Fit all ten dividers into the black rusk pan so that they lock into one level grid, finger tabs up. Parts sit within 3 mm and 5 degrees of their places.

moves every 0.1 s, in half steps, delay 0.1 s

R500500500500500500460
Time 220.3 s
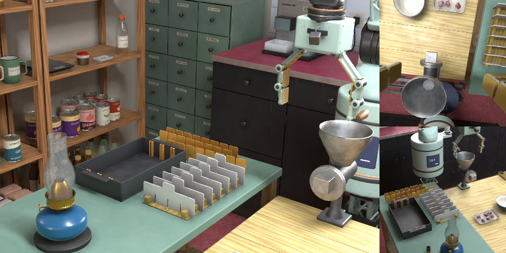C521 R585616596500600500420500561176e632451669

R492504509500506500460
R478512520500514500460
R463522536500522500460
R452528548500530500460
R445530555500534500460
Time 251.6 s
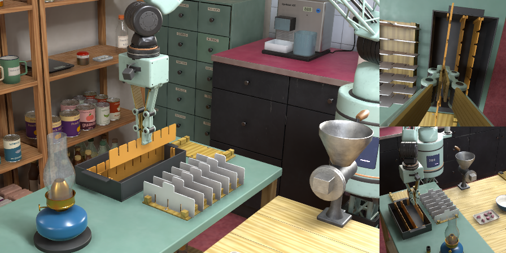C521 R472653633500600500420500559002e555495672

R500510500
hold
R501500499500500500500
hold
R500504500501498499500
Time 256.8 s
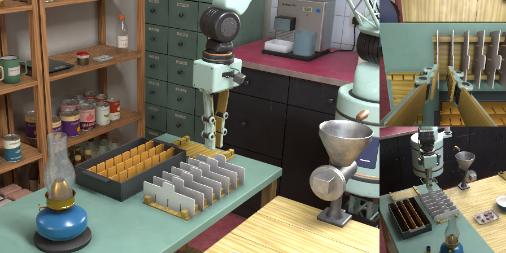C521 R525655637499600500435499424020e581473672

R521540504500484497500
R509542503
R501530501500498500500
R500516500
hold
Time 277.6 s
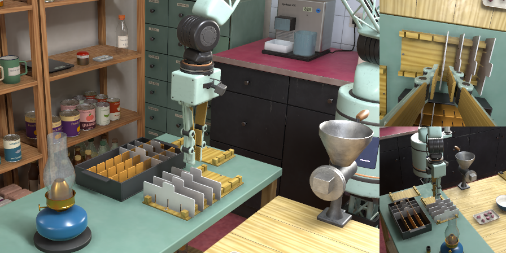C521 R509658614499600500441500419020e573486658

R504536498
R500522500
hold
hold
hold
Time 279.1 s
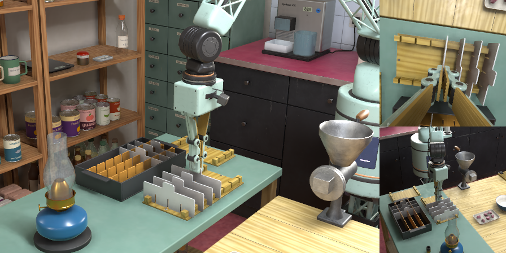C521 R510659613500600500441499419001e573486658

R472434515
R453444527
R436460535
R422480541
R418490546
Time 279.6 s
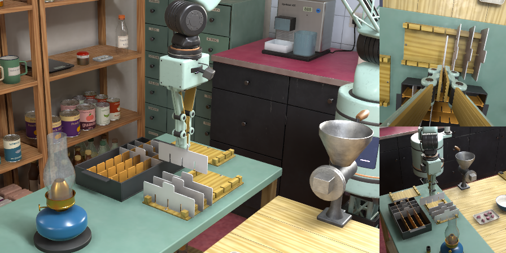C521 R496646621501600499441500419001e571483667

R415498549
R415500549
R416502547
R422502544
R432502537
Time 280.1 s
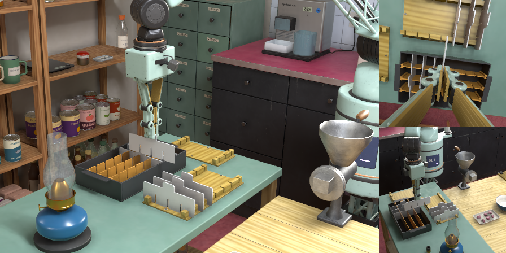C521 R473646634502600499441500419001e558491674

R447504530
R461510521
R472512515
R485510507
hold
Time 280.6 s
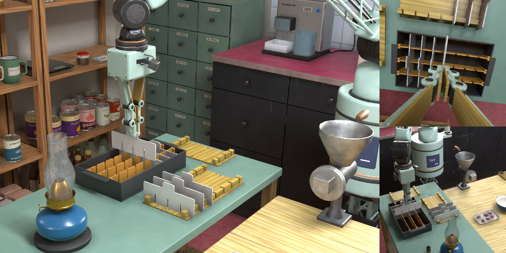C521 R463648639501600500441500419001e552496677

hold
hold
R500506500
R500512500499500499500
R500518500
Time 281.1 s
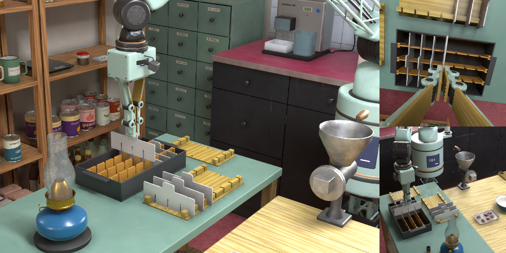C521 R463649639500600500441500419001e552497677

R500520500
R500524500
R500528500
R501534501
R501538501
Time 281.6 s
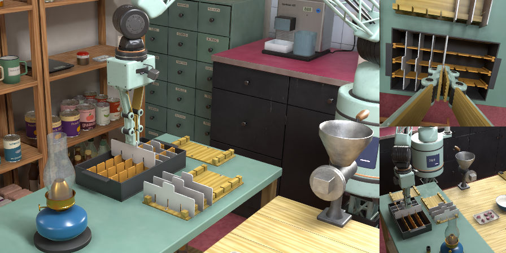C521 R463657639501600499441500419001e549500676

R500536500
R500532500
R500524500
R500518500
hold
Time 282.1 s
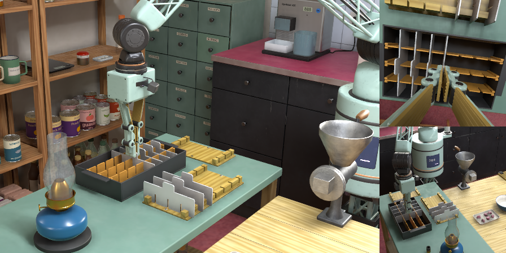C521 R463664639500600499441500419001e546504675

hold
hold
hold
R500504500499500499510
R500504500500500500508
R500504500500500500500
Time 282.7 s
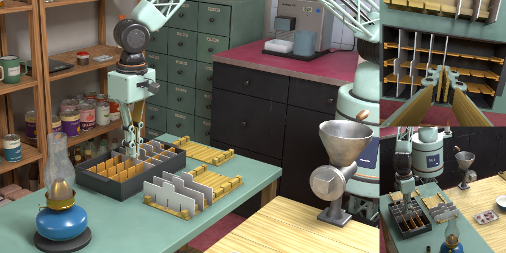C521 R463665639500600499441500419016e546504675

hold
R500494500500500500506
R501476499
R506456494
R529452475
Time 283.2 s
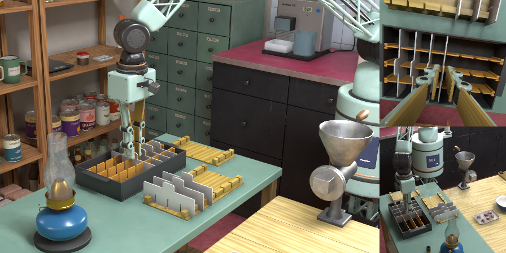C521 R463661639500600499441499419020e549501675

R554464455
R568476440
R572488439
R575498436
R578500436
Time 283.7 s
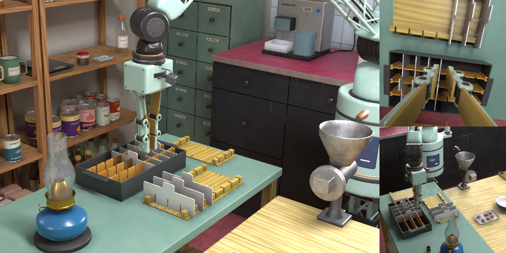C521 R482654624499600500441499419020e561492667

R573500437
R569500442500500497500
R564506445
R560512449
R544524462
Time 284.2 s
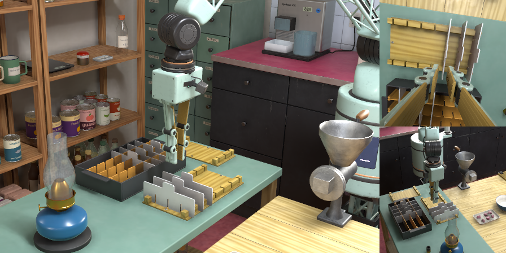C521 R499655609499600500441500419020e570489656

R528534477
R511540491
R504536498
R500522500
hold
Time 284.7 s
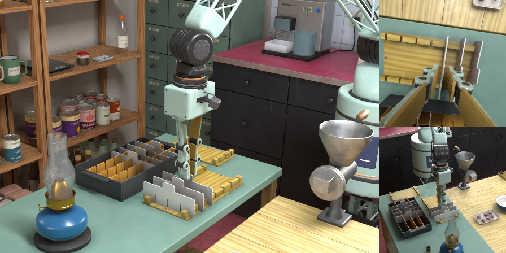C521 R504664605500600500441500419020e569493652

hold
hold
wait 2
R500500500500500500480
hold
hold
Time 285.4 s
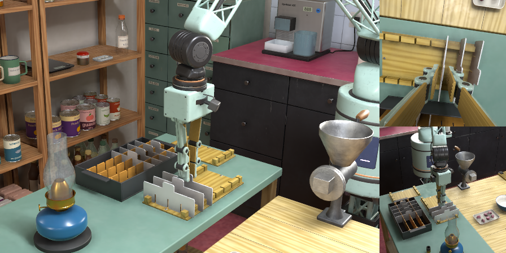C521 R504664605500600500441500419020e569493652

hold
hold
hold
R500498500
R500482500
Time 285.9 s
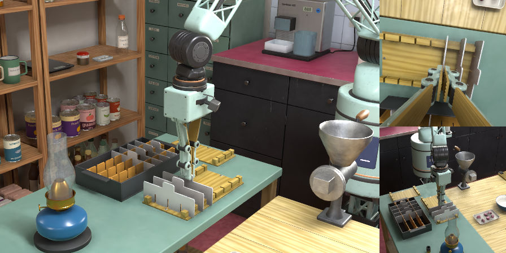C521 R504664605500600500441500419001e569493652

R499460501
R489438506
R476432513
R455444527
R437458537
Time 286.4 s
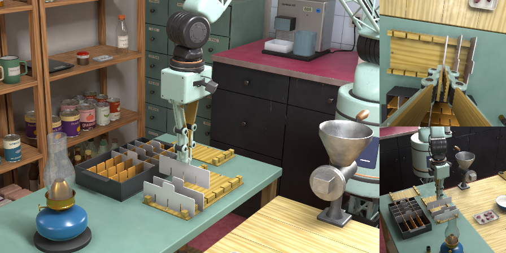C521 R497648609500600500441500419001e572487658

R422478544
R418490549
R416498550
R416500550
R416502550
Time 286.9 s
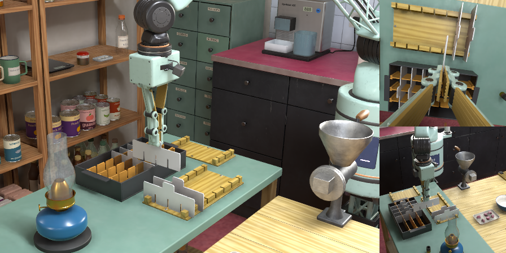C521 R477646621502600499441501419001e560493667

R420502546
R434502540
R447504532
R461508524
R471514516
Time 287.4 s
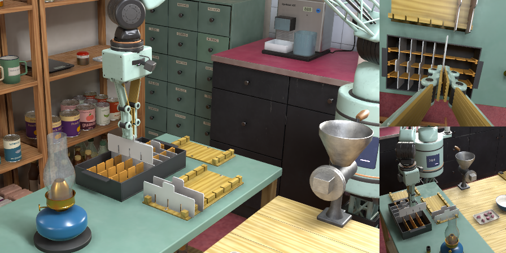C521 R460647631501600499441500419001e551500672

R483510509
hold
hold
hold
R500506500
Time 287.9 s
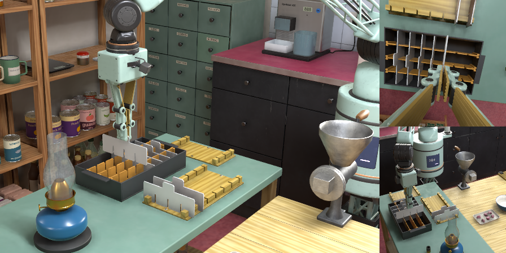C521 R458648632500600500441500419001e550501673

R500512500499500499500
R500518500
R500520500
R500524500
R500530500
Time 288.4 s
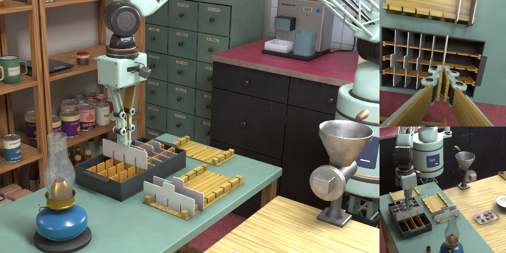C521 R458653632500600500441500419001e548504672

R501534499
R500536500
R500536500
R500532500
R500524500
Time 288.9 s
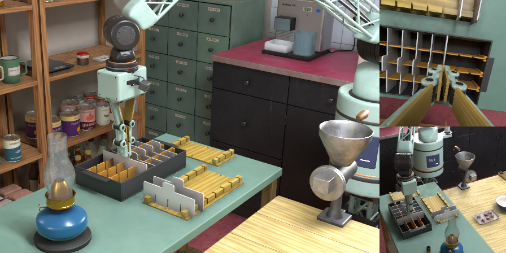C521 R458663632501600499441500419001e544509671

R501516501
hold
R501504499
hold
hold
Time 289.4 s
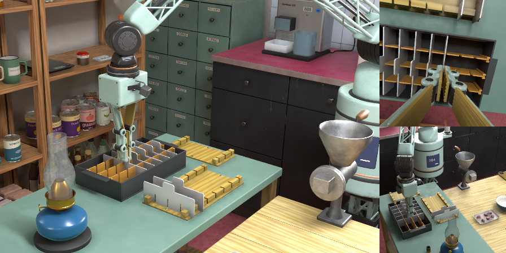C521 R458664632500600500441500419001e544509671

R500504500499500499510
R500504500499500499508
hold
hold
R501494501500500500506
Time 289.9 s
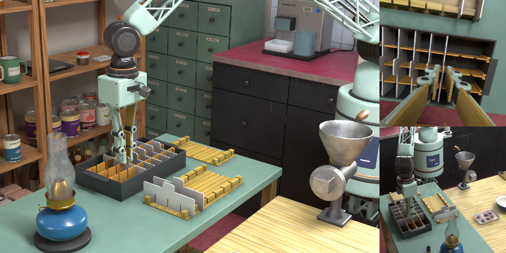C521 R458665632501600499441500419014e544510671

R501476499
R507456493
R529452475
R553464453
R565478440
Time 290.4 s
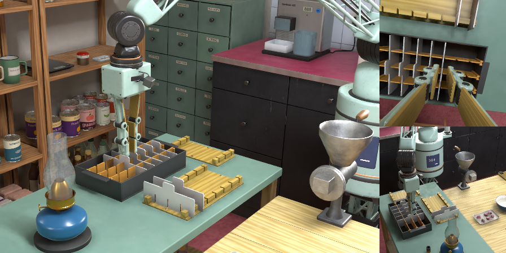C521 R464656627500600499441499419020e550502669

R571488438
R573496435501500499500
R575498433
R573500435
R569502439
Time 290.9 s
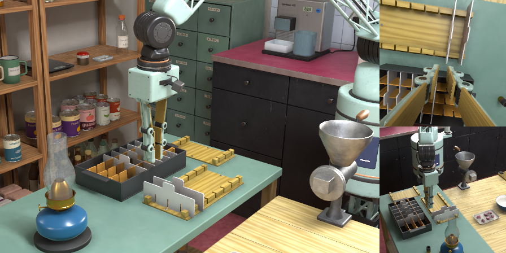C521 R484654609499600500441500419020e562496658

R564506442
R557512449
R542524462
R528536477
R514540488499500499500
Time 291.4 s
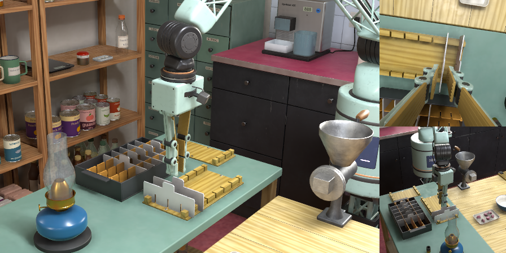C521 R498659597500600500441500419020e568496649

R503536497
R499520501
hold
hold
hold
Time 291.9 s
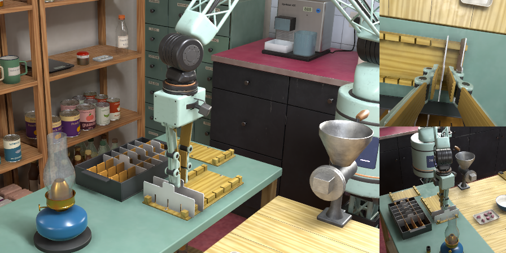C521 R498664596500600500441500419020e566499648

hold
R500500500500500500480
hold
hold
hold
hold
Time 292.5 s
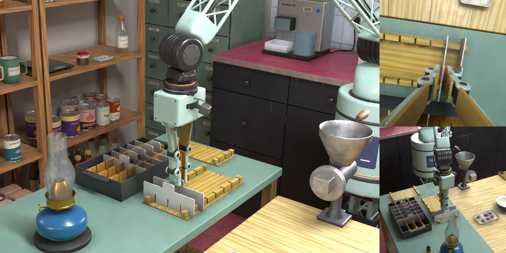C521 R498664596500600500441500419002e566499648

hold
R500496500
R500480500
R499458501
R487438507
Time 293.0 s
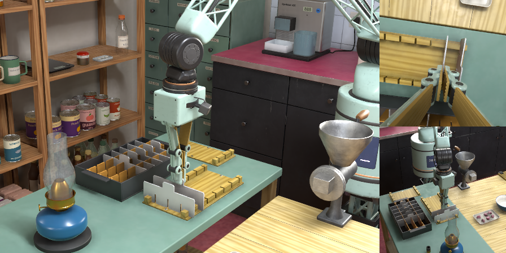C521 R498661596500600500441500419001e568496649

R475432515
R455444529
R437462540
R423478546
R419488547
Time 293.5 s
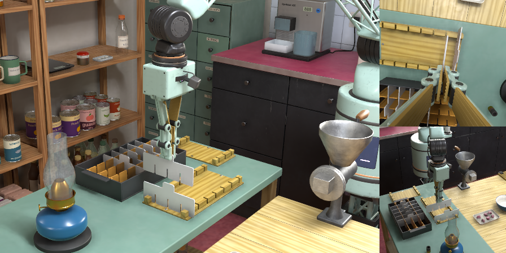C521 R487647604500600500441500419001e564494658

R418498551
R418502551
R419500550
R423500548
R436502541
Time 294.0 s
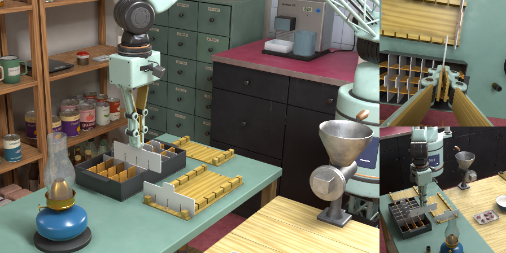C521 R464646617502600499441500419001e552502666

R448504531
R461510524
R472512518
R486510509
hold
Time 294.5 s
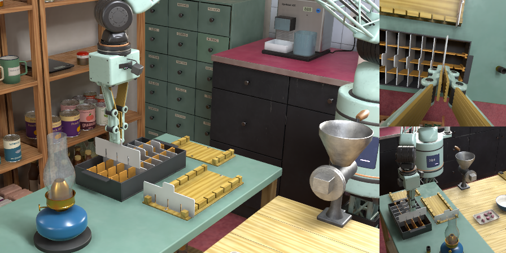C521 R453648625501600500441500419001e546508669

hold
hold
R500506500
R500512500499500499500
R500518500
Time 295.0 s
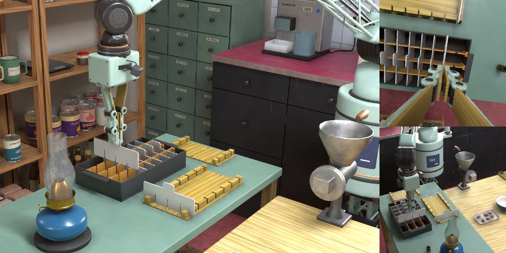C521 R453649625500600500441500419001e546508669

R500520500
R500524500
R500528500
R500532500
R500536500
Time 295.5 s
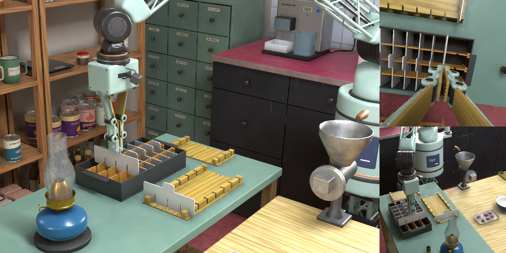C521 R453656625501600499441500419001e544511668

R500536500
R500532500
R500524500
R500516500
R500508500
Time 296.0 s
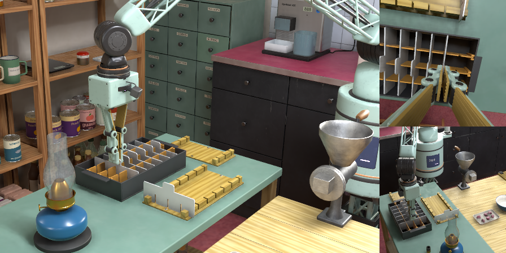C521 R452664625500600499441500419001e542515667

hold
hold
hold
R501504501500500500510
R501504501500500500508
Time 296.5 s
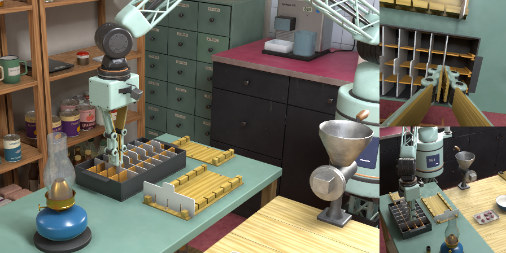C521 R453664625500600499441499419001e542515667

R500504500
hold
hold
hold
R501486499500500500506
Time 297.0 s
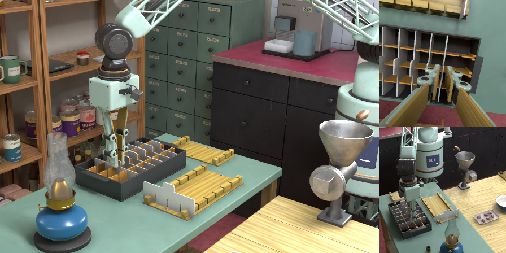C521 R453665625500600499441499419014e542515667

R501464499
R517452485
R539456462
R559470443
R569484436
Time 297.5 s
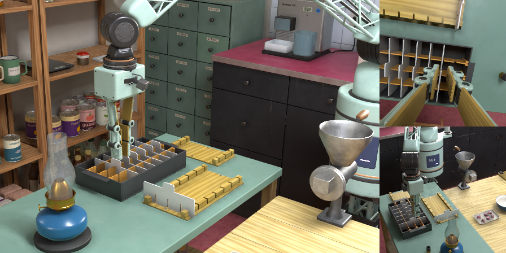C521 R460655618499600499441499419020e549507664

R572494433
R572498430
R572498430
R569500436500500497500
R565504440
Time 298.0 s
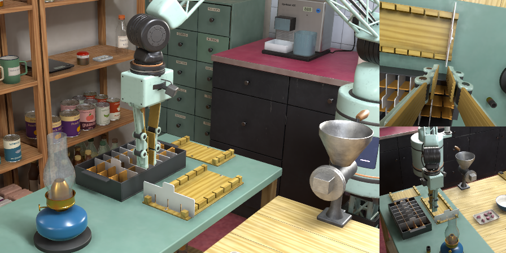C521 R480654599499600500441499419020e561501653

R559508443
R551516452
R535530467
R517538483
R506540494
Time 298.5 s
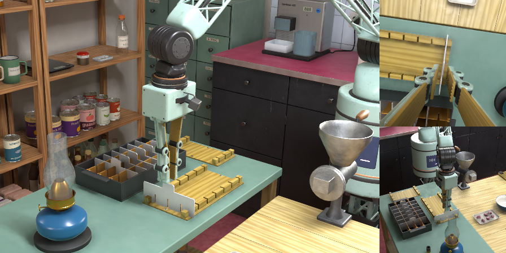C521 R492660588500600500441500419020e565503645

R503530500
hold
R500500500
R500498500500500500500
hold
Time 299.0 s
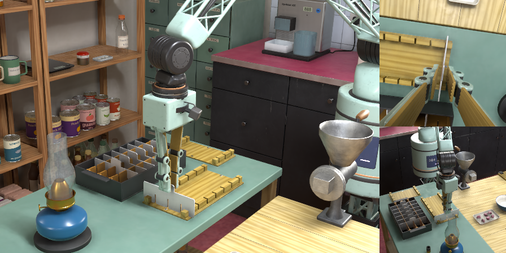C521 R492664588500600500441500419020e564505644

hold
R500500500500500500480
hold
hold
hold
hold
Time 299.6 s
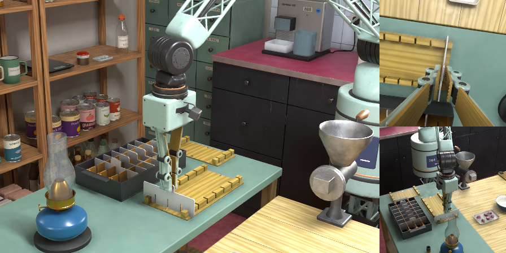C521 R492664588500600500441500419002e564505644

hold
hold
hold
R500488500
R500468500
R494446503
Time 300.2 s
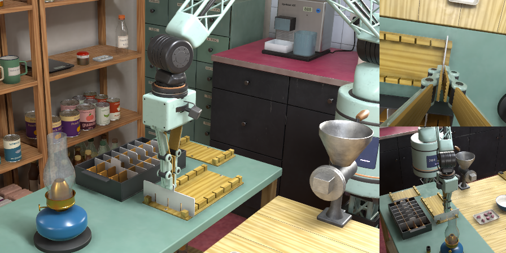C521 R492661588500600500441500419001e565503645

R482434510
R465438522
R446452537
R430472547
R423486551
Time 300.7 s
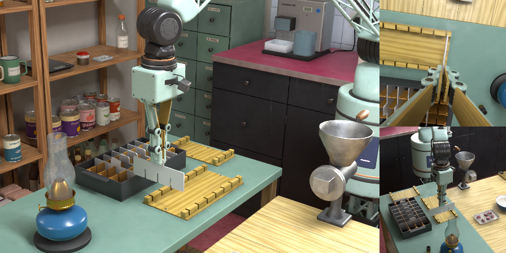C521 R481647595501600500441500419001e562500652

R419494553
R418498554
R421502554
R422502553
R430502547
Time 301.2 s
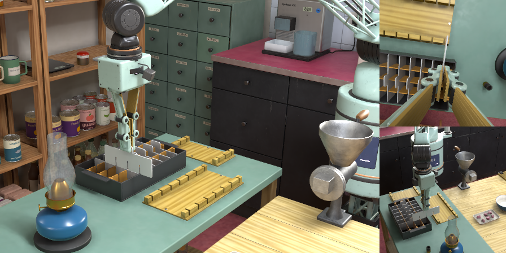C521 R459646610502600500441501419001e550508661

R443504537
R457506528
R469510521
R479512513
hold
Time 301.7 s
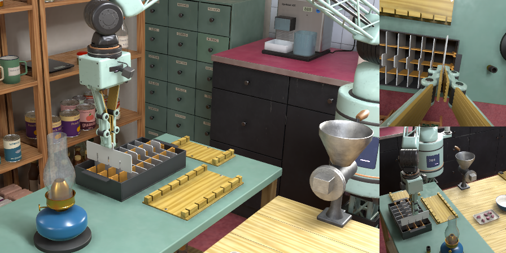C521 R448648617501600500441500419001e543515664

hold
hold
R500500500
R500504500
R500510500
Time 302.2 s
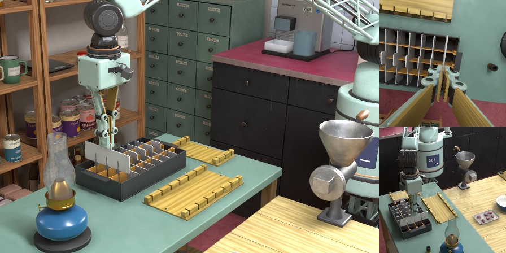C521 R447648617500600500441500419001e544514664

R500516500499500501500
R500518500
R501520501
R500526500
R500532500
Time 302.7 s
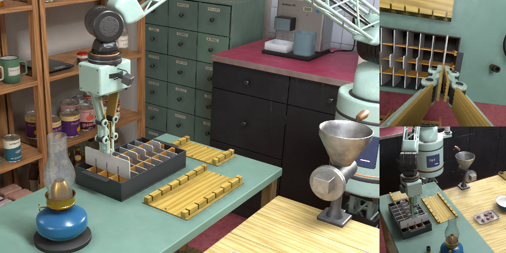C521 R447654618500600500441499419001e542516664

R500536500
R501536501
R500534500
R500528500
R500520500
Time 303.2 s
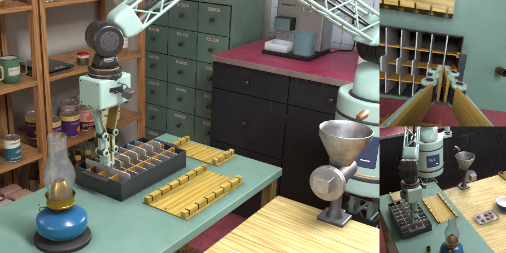C521 R448663618500600500441500419001e540521663

R500512500
hold
hold
R500504500500500500510
R500504500500500500508
hold
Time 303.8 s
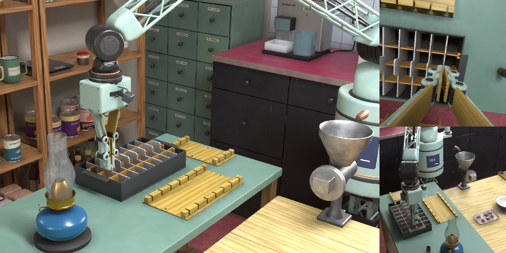C521 R448665618500600499441499419012e540522663

hold
R500488500
R500472500
R500448500
R500428500
